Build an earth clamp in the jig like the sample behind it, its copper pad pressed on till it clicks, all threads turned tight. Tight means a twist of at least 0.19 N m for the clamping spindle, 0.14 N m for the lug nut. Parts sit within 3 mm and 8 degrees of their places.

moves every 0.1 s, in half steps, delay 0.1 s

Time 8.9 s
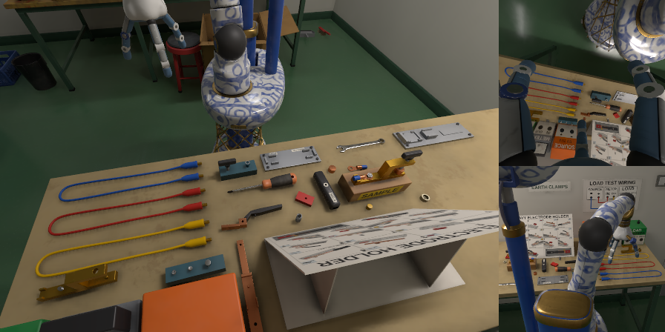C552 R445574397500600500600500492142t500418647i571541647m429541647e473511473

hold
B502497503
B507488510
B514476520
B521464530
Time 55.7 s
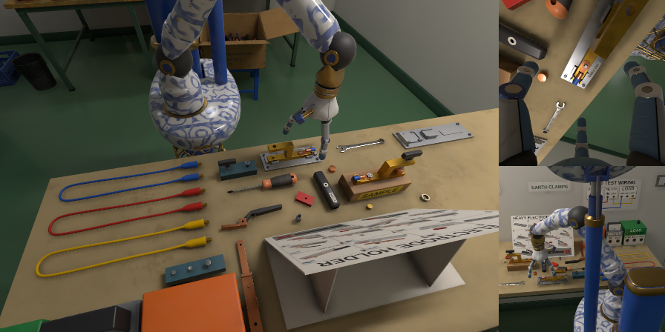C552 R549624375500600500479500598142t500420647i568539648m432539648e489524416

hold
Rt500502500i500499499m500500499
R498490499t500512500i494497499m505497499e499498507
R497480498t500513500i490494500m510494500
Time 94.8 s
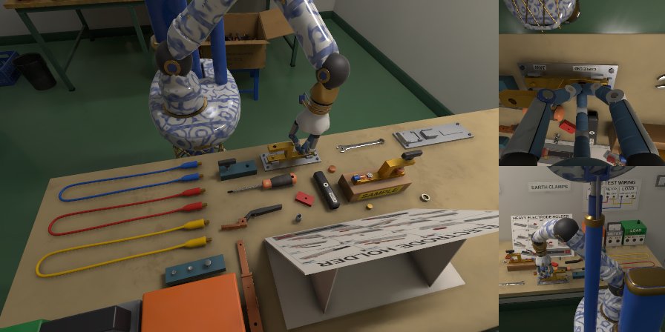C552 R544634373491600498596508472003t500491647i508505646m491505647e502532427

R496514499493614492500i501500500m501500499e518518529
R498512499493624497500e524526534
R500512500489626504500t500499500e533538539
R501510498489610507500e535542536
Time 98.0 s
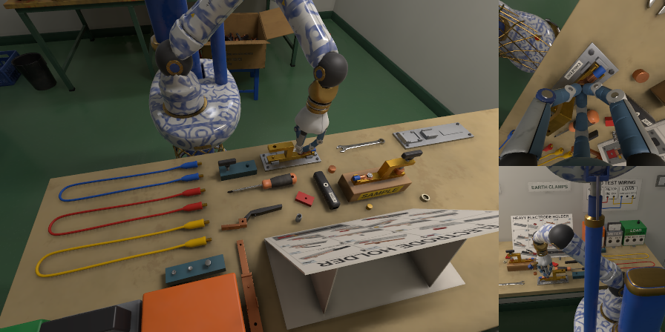C552 R543633373495600499559502419003t500490646i508505647m492505646e503533432

R503508500509378507500e494492472
R503516500507396511500e504504475
R500518500502476504500i499500499e508506493
R497514500496568492500e507508513
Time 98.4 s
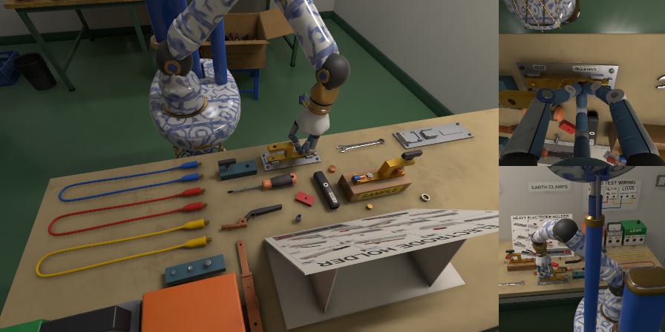C552 R544634373491600498596508472003t500490646i509505647m491504646e502532427

R497512500492614491500e514514527
R497510500494616495500m500501501e519522531
R500510500496576499500t500499501e517518521
hold
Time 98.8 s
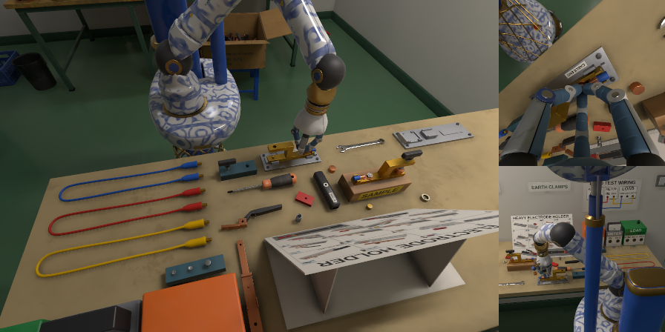C552 R543635373495600499554502416003t500491646i509505646m492505646e504534432

R500510500500508500500
Rt500498502i499500501
R500510500500510500500m500499501
R500512500493550505500
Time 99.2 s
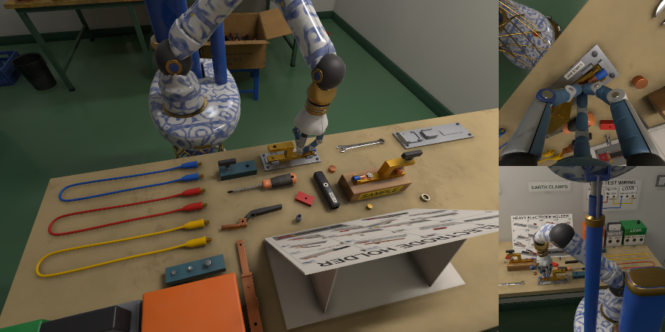C552 R543635373495600499548502413003t500491646i509505647m492505647e505535432

R502510501491580508500m500499500
R500500500498522503500e507510511
R498488499507438495500t500497502
R497488500511390493500e467462471
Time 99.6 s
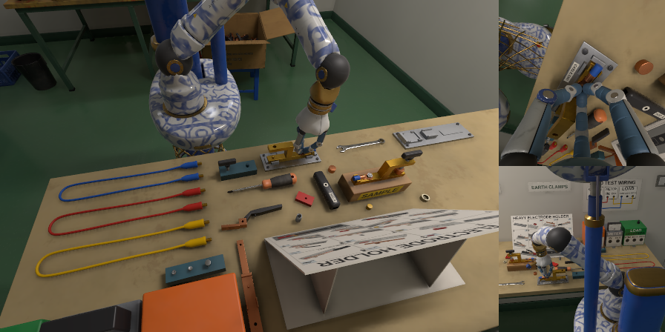C552 R543634373492600498530501405003t500491647i508505647m491505647e507538435

R499494502508378499500t500499500e474472469
R502508501509378507500t500501499
R503516500507396511500
R500518500502478501500e509508495
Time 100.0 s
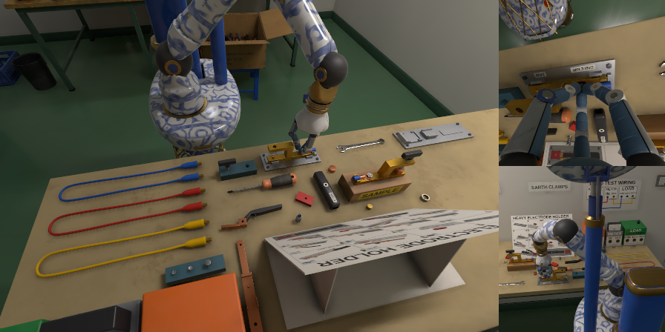C552 R543634373492600499592507461003t500490647i508505647m492504647e502532429

R496518499496566492500i501500500e513512516
R496516499493614492500i502501501m501501500e519518528
R496514499491626498500e525526533
R500514500489624504500e534540537
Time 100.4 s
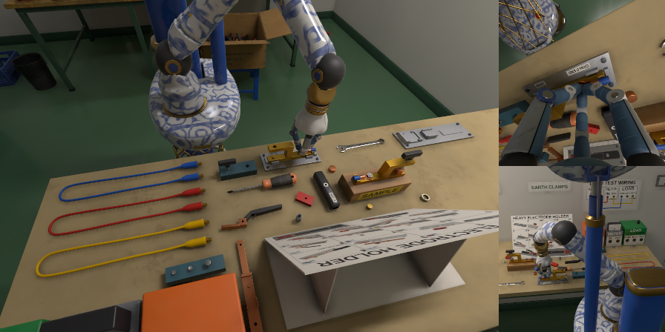C552 R543634373495600499567502426002t500491647i508504646m492505647e503533430

R500512500489608507500i502501502e535544536
R500500500498528503500
R497488500507438495500i502501502
R496488499509390495500m500499500
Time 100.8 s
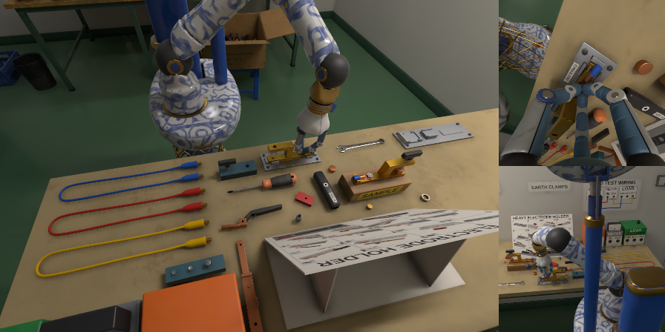C552 R543634373492600498530501405003t500491647i509505647m492505647e507538436

R497494500510378500500i499500500e475472467
R503508500509380507500
R503516500507394511500
R500518500500478503500e508508496
